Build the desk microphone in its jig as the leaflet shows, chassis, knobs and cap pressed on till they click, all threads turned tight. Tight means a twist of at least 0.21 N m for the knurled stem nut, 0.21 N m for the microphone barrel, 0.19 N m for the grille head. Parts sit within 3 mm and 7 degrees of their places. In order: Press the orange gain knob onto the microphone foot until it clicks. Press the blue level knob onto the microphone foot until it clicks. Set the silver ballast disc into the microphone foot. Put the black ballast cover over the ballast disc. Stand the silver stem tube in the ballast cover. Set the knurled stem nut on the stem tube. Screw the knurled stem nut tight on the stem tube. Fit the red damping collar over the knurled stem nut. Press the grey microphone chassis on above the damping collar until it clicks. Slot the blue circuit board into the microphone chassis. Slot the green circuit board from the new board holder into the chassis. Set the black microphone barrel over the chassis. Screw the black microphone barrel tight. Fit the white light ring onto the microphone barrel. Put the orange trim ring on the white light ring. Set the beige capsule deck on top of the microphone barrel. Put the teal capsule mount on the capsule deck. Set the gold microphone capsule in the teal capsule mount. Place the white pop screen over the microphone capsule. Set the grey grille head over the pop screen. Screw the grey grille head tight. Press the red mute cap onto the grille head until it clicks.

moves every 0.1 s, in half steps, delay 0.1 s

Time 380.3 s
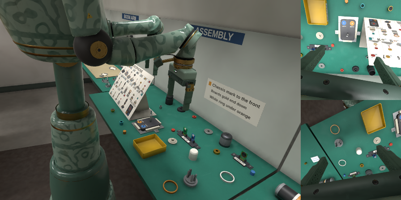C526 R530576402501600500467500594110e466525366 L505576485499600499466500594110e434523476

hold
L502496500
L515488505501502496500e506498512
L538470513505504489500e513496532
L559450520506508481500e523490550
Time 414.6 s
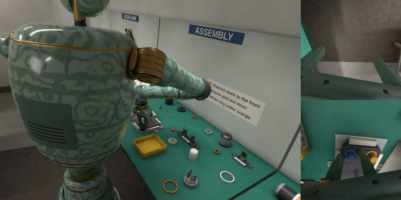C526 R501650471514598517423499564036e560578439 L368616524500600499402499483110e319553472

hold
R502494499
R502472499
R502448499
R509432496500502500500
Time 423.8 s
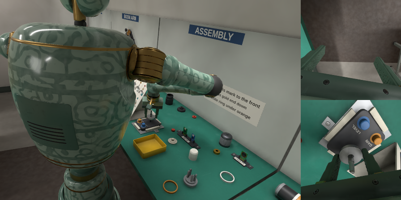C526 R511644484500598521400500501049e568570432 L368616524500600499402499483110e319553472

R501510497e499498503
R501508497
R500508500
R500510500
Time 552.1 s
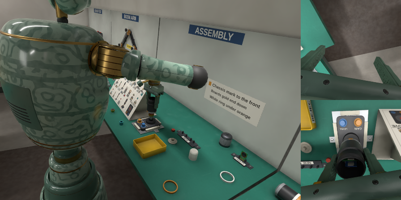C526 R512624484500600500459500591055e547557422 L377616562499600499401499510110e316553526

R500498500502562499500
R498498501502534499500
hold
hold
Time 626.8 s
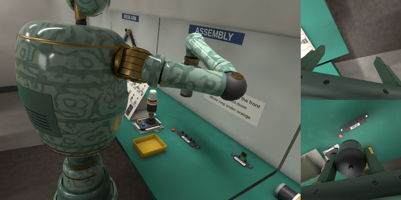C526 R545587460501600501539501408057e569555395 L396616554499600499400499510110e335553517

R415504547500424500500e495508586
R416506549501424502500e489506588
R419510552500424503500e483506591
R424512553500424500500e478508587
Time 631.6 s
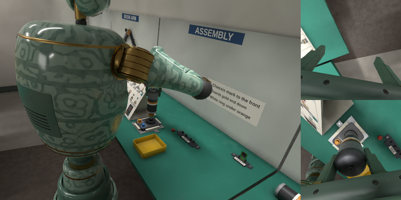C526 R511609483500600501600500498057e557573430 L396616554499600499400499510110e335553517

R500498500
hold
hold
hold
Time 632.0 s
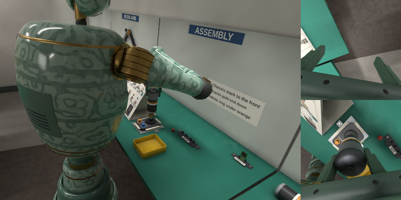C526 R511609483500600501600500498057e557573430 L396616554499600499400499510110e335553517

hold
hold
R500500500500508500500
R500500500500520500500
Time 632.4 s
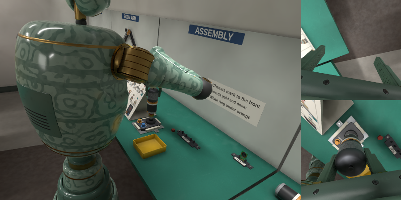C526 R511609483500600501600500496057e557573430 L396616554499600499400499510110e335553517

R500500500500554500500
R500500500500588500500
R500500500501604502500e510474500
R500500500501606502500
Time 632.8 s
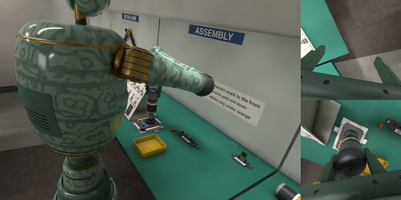C526 R512609483501600501581500442057e559568430 L396616554499600499400499510110e335553517

R500500500501606502500
R500500500501606502500e506476501
R500500500501606502500
R500500500501606502500
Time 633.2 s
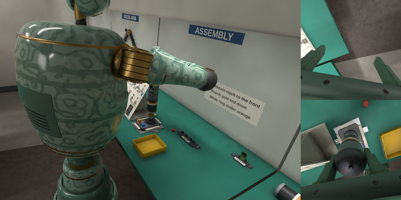C526 R512609483501600501514501401057e561561431 L396616554499600499400499510110e335553517

R500498500501606502500
R500498500503606500500e503480500
R500498500503606500500
R500498500503606500500
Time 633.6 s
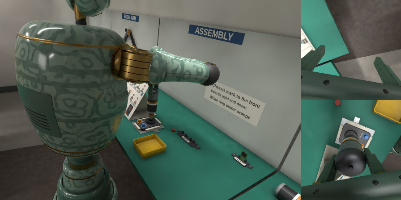C526 R511609483500600500430501428057e562556431 L396616554499600499400499510110e335553517

R500498500503606500500
R500498500503606500500
R500498500502606499500e501482502
R500498500502606499500
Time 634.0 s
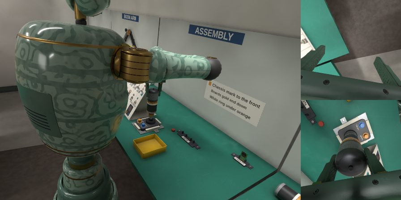C526 R511609483500600501400500491057e562551432 L396616554499600499400499510110e335553517

R500498500502606499500
R500498500502606499500
R500498500502606499500
R500498500502602499500
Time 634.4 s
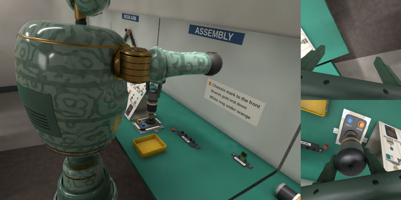C526 R511609483500600501425500566057e562545432 L396616554499600499400499510110e335553517

R500498500502584499500
R500498500502562499500
R500498500502534499500
hold
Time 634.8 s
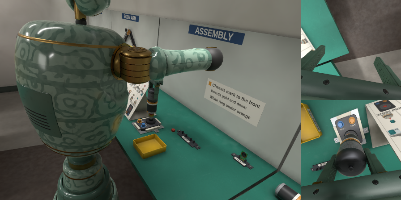C526 R511609483500600501463499593057e562542433 L396616554499600499400499510110e335553517

hold
hold
hold
R500498500500492500511
R500498500500478500500
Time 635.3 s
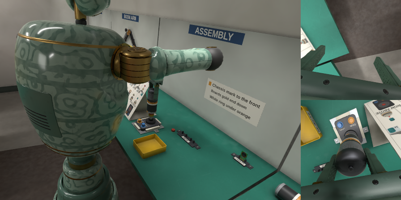C526 R511609484500600501459499591068e562542433 L396616554499600499400499510110e335553517

R500500500502444499500e504520495
R500500497502410499500
R500500497500396500500
R500500500499394498500
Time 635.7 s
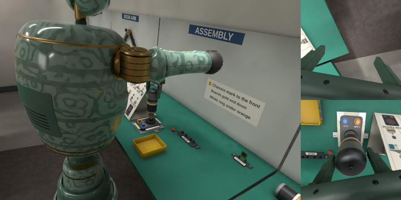C526 R512609483500600501417499556068e562546432 L396616554499600499400499510110e335552517

R500500500500394497500
R499500498500394500500
R499500498500392500500e499528498
R500500500500392500500
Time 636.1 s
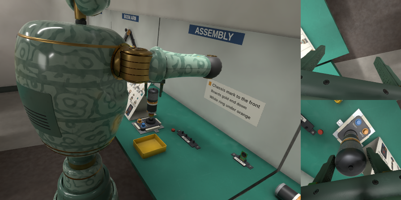C526 R511609483500600501403501477068e562551431 L396616554499600499400499510110e335553517

R500500500499394498500
R500498500500394497500e496528498
R499498498502392499500
R499500498500392500500
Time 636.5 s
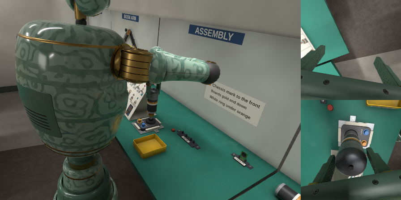C526 R511609483500600501450502414068e562557431 L396616554499600499400499510110e335553517

R500500500499394498500
R500500500499394498500
R499500498500392500500e495532496
R500500497500392500500
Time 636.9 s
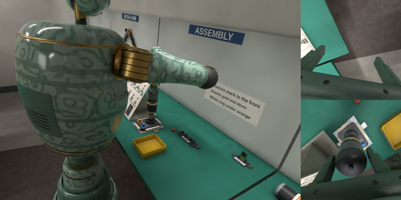C526 R511609483500600501529501404068e560563430 L396616554499600499400499510110e335553517

R502500499500394500500
R500498500500394500500
R500498500502394499500e489532498
R499500498502394499500
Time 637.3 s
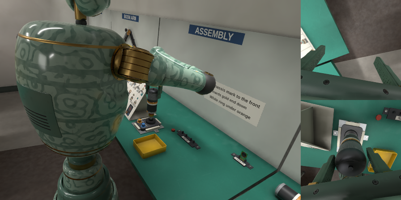C526 R512609484500600501589500455068e559569430 L396616554499600499400499510110e335553517

R499500498499392498500
R500500500499392498500
R500500500500394500500e486534498
R499500498500394500500e489524498
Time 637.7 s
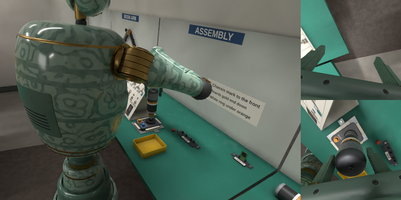C526 R512609483500600501594499534068e556575430 L396616554499600499400499510110e335553517

R499500498500394500500e497506500
R500498500502398499500
R500500500502414499500
R500500500500440500477
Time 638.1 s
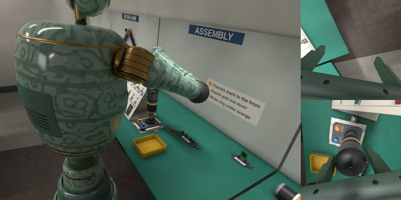C526 R511609483500600502541498591066e555578430 L396616554499600499400499510110e335553517

R500500500500476500500
R500500500500510500500
R500500500500554500500
R500500500500590500500
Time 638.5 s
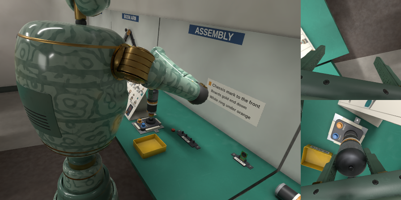C526 R511609483501600502559498581057e555577430 L396616554499600499400499510110e335553517

R500500500500606500500
R499500498500608500500
R499500498500606500500e511472502
R500498500500606503500
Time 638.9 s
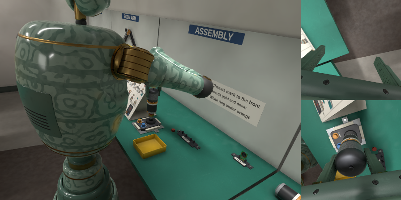C526 R512609483501600501598499522057e558570430 L396616554499600499400499510110e335553517

R499498498500606503500
R499498498501606502500
R499498498501606502500e507478500
R500498500501608502500
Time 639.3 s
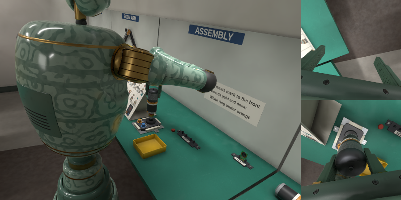C526 R512609483501600501583500445057e560564431 L396616554499600499400499510110e335553517

R500498500501608502500
R500498500501608502500
R498498501501606502500
R498498501503606500500e504482499
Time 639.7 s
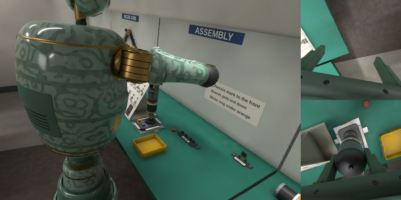C526 R512609483501600500506500400057e561557431 L396616554499600499400499510110e335553517

R500498500503608500500
R500498500503608500500
R498498501503606500500
R500498500503606500500
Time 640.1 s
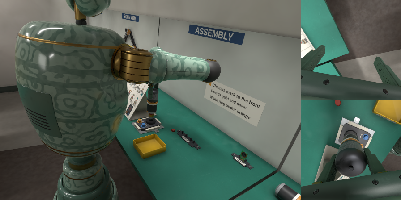C526 R512609483500600500439500421057e562552432 L396616554499600499400499510110e335553517

R500498500503608500500
R500498500502606499500
R500498500502606499500e500482503
R500498500502608499500
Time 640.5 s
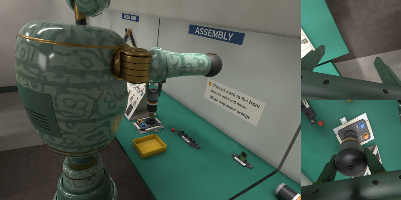C526 R511609483500600501401500490057e562547432 L396616554499600499400499510110e335553517

R500498500502608499500
R500498500502606499500
R500498500502606499500
R500498500500602500500
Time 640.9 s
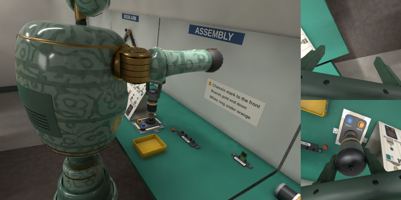C526 R511609483500600501431499572057e562542433 L396616554499600499400499510110e335553517

R500498500500584500500
R500498500502562499500
R500498500502534499500
hold
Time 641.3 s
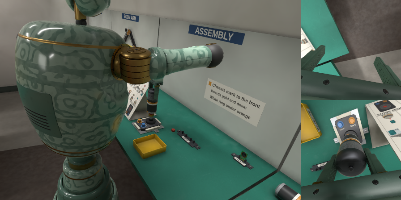C526 R511609483500600501463499593057e561538433 L396616554499600499400499510110e335553517

hold
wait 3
R501496502
hold
hold
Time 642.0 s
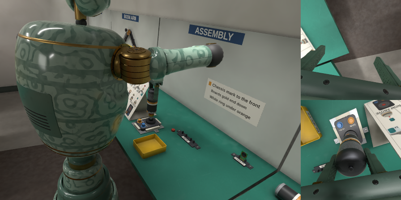C526 R511609483500600501463499593057e561538433 L396616554499600499400499510110e335553517

hold
R500496500502494499511
R500496500502480499500
R502496499500444500500e504518495
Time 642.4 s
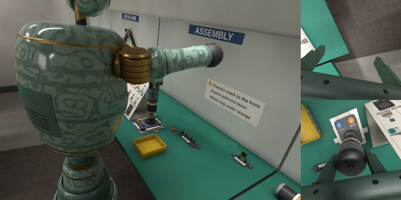C526 R512609484500600502457499590068e561539433 L396616554499600499400499510110e335553517

R500500497499410498500
R500500497499396498500
R499500498500394500500
R500500500500394500500
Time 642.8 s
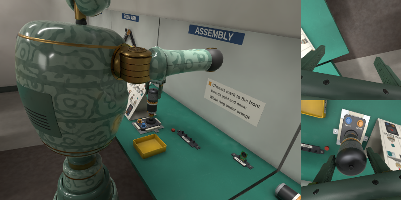C526 R512609483500600501404500528068e562544432 L396616554499600499400499510110e335553517

R500500500500392500500
R500500500500392500500
R499500498500394497500e499528498
R499500498500394497500
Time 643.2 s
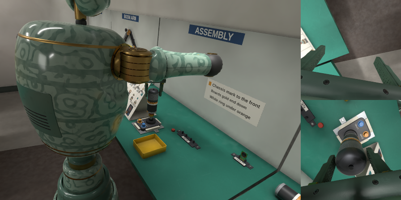C526 R512609484501600501409501458068e562549432 L396616554499600499400499510110e335553517

R499500498500394500500
R500500500500394500500
R500498500499394498500
R500498500499392498500
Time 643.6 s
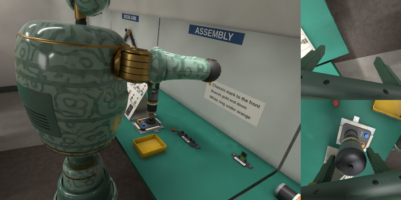C526 R512609484500600501468501405068e562554431 L396616554499600499400499510110e335553517

R499500498500392500500e498532497
R499500498500394500500
R500500500500394500500
R500498500502392499500
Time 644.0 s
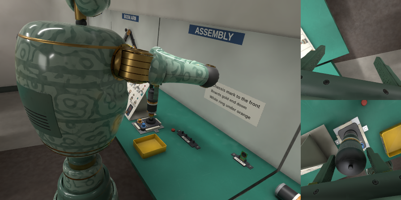C526 R512609484500600501556501417068e561560431 L396616554499600499400499510110e335553517

R499500498502392499500
R499500498500394500500e492530496
R500500500499394498500
R500500500499394498500
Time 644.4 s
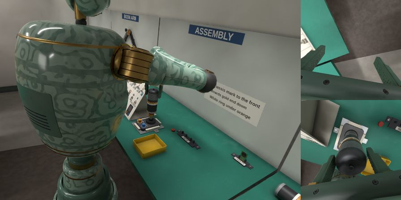C526 R512609484501600501599499484068e559566430 L396616554499600499400499510110e335553517

R499500498500392500500
R502500499500392500500e490532497
R502500499502394499500
R500500500500394500500
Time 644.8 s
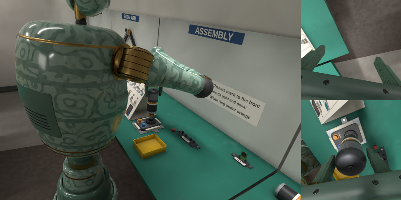C526 R512609484500600501579499561068e557573430 L396616554499600499400499510110e335553517

R499498498499398498500e486532501
R499500498500416500500
R500500500500440500477
hold
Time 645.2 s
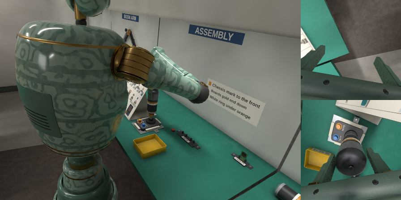C526 R512609484500600501535499594068e555578430 L396616554499600499400499510110e335553517

R499500498500510500500
R499500498500556500500
R499498498500590500500
R500498500500604500500e513472500
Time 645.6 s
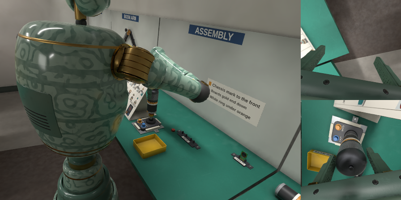C526 R512609484501600501574499567057e556575430 L396616554499600499400499510110e335553517

R500498500501608502500
R499498498501608502500
R499498498500606500500
R499498498500606500500e508474501
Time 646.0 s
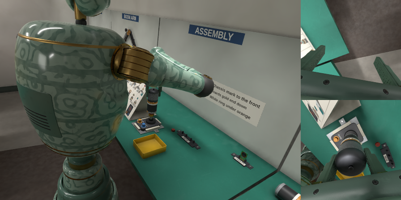C526 R512609484501600501600499492057e559568430 L396616554499600499400499510110e335553517

R499498498501606502500
R499498498501606502500
R499498498501608502500
R499498498501608502500
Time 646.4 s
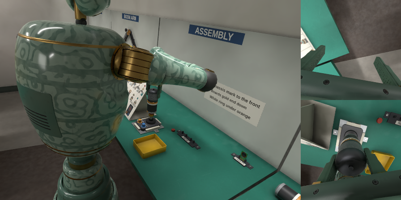C526 R512609484501600501570500429057e561562430 L396616554499600499400499510110e335553517

R499498498501606502500
R499498498501606502500e502480503
R500498500501606502500
R498498501503606500500
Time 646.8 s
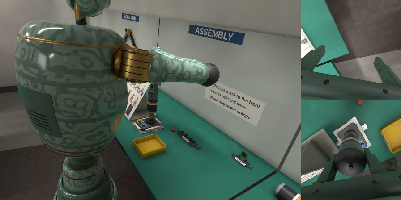C526 R512609483500600500486500401057e562556431 L396616554499600499400499510110e335553517

R498498501503608500500
R500498500503608500500
R500498500503606500500e502482499
R500498500502606499500
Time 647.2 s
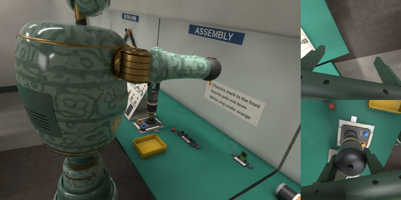C526 R512609483500600500425500434057e562551431 L396616554499600499400499510110e335553517

R500498500502608499500
R500498500502608499500
R500498500502606499500
R500498500502606499500
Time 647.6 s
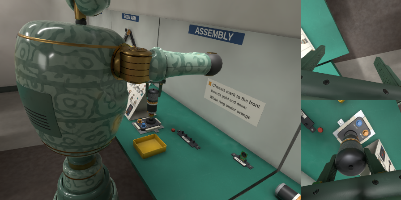C526 R512609483500600501402500520057e562546432 L396616554499600499400499510110e335553517

R500498500502606499500
R500498500502608499500e498482504
R500498500502604499500
R500498500502584499500
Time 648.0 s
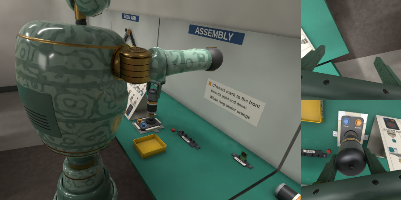C526 R512609484500600501439499579057e562541433 L396616554499600499400499510110e335553517

R500498500502560499500
R500498500502534499500
hold
hold
